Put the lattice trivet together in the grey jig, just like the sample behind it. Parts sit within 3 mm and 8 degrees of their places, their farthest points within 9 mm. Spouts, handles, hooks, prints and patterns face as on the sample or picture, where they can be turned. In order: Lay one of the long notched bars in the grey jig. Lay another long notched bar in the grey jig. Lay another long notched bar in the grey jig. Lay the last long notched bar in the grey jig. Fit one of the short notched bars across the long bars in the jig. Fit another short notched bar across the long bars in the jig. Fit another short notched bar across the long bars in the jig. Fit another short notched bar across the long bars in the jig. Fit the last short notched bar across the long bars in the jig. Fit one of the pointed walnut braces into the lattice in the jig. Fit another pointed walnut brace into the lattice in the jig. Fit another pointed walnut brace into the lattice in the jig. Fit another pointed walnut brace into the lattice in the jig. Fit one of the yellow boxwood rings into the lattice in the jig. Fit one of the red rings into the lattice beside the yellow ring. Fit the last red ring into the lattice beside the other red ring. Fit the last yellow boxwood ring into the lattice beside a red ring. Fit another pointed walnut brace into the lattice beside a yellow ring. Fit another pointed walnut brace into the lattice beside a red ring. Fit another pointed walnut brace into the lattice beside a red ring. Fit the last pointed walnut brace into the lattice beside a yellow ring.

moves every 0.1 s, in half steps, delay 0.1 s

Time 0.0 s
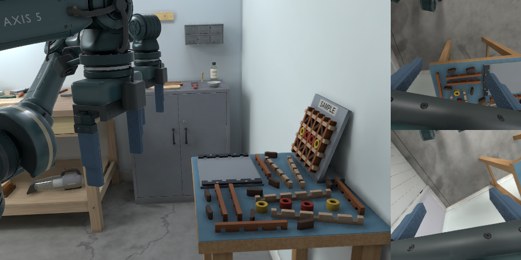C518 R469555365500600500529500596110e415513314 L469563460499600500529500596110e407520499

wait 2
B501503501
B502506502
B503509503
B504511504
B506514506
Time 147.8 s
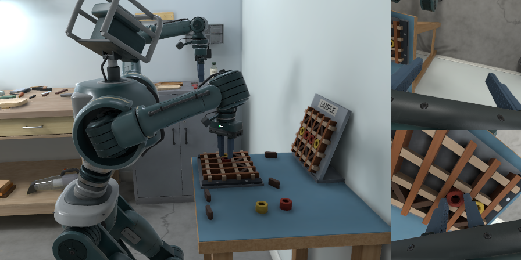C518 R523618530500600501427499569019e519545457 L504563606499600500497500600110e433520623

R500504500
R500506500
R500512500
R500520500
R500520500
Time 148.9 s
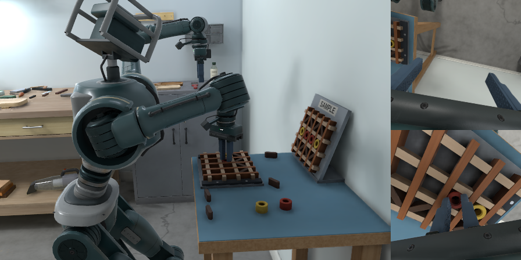C518 R523622530500600500427500569019e519547458 L504562606499600500497500600110e433520623

R502474494499498502524e494478494
R514448473500494500500e494472468
R526438445500490500500e495474441
R536454422500486500500e496482422
R545478410500486500500e495494413
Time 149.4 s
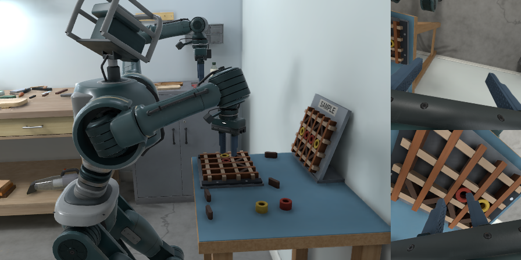C518 R527612522499600500424500565043e518541447 L504562606499600500497500600110e433520623

R547494402500486500500e493504413
R547498402500486500500
R547500402500486500500
R547500402498486499500
R547500402498486499500e479510429
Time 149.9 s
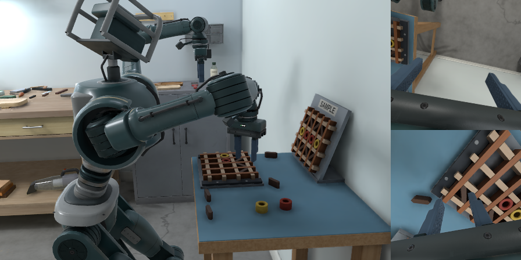C518 R539610497499600500416499554043e515544425 L504563606499600500497500600110e433520623

R547500404500486500500e477510434
R547500402500486500500e475512438
R547502402500486500500e475514444
R547510404500486500500e477516451
R544520412500486500500
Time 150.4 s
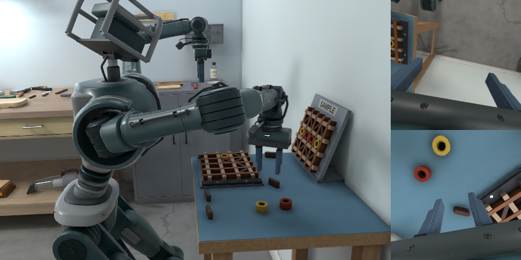C518 R551611472499600500410499543043e508548409 L504563606499600500497500600110e433520623

R532536433498488499500
R521546459498490499500
R510538482
R504524495
R499512502
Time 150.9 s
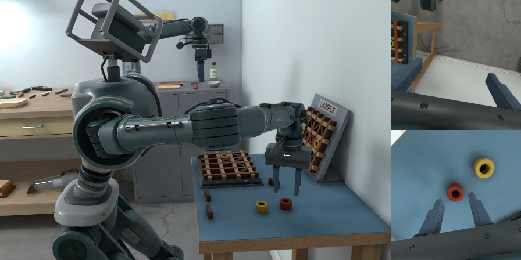C518 R557619459499600500406499535043e507553405 L504563606499600500497500600110e433520623

hold
hold
R500498500
hold
hold
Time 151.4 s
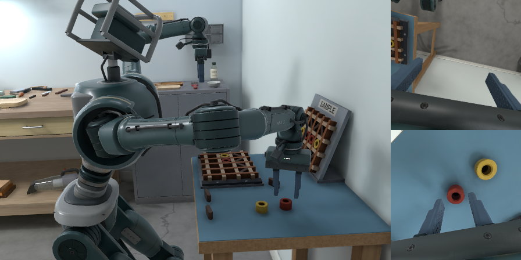C518 R557620459499600500407500535043e507553405 L504563606499600500497500600110e433520623

R500512500
R500524500
R500528500
R500522500
R500514500
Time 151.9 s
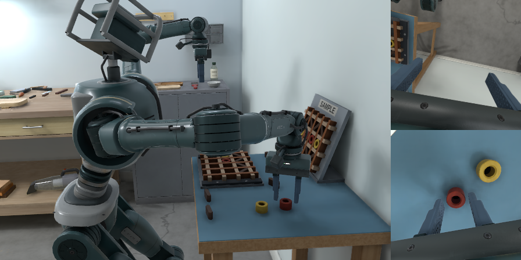C518 R557625459499600500407499535043e508556405 L504563606499600500497500600110e433520623

hold
hold
R500500500501500498460
R500500500501500498460
R500500500500500500462
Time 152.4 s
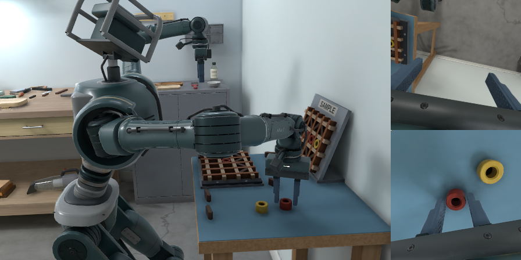C518 R557626459500600500406500535033e508556405 L504563606499600500497500600110e433520623

hold
hold
hold
R500474500
R497446503e494472500
R485430524e497460509
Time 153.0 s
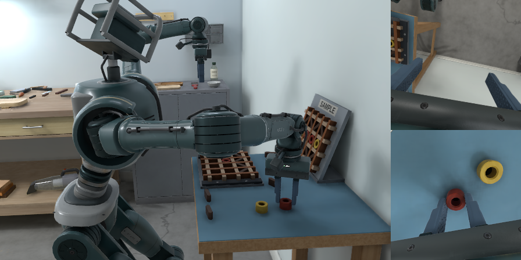C518 R557622459500600500407500536032e507553405 L504563606499600500497500600110e433520623

R472434549497500503500
R459454574
R452476587497500503500
R448494592497500503500
R448500594e525484560
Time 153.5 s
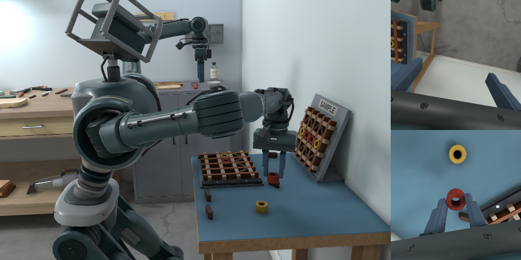C518 R548610475498600498407499536032e511547414 L504563606499600500497500600110e433520623

R447502596499500504500e523482566
R447500596499500504500
R448500594497500503500
R448500594497500503500
R448504594e515494584
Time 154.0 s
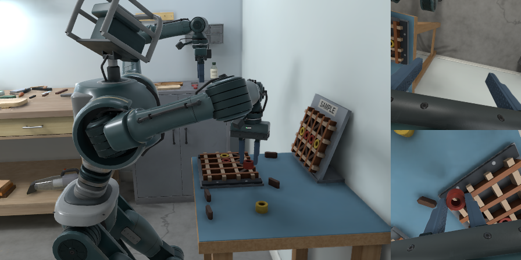C518 R534611500496600495407498536032e517544434 L504563606499600500497500600110e433520623

R449508590499500504500e510496584
R457518574
R471524553499500502500
R484524526
R495520507
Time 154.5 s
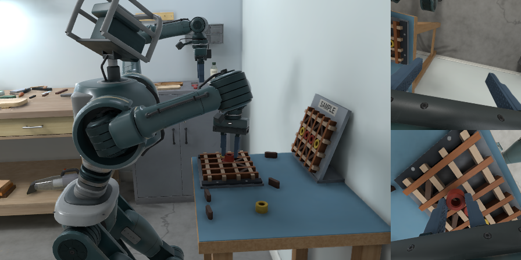C518 R524614519494600493407496536032e519545450 L504563606499600500497500600110e433520623

R500514500
R501508498
hold
hold
hold
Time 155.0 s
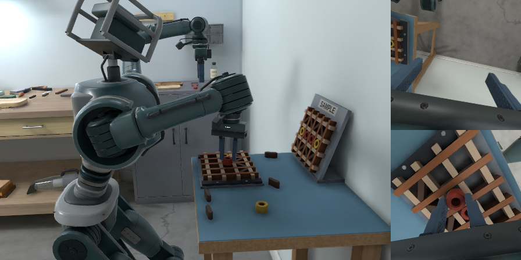C518 R524617519494600493407496536032e519546450 L504563606499600500497500600110e433520623

R500502500
R502506501
R502506501
R503504503503500499500
R501502503509500493500
R498504499513500488500
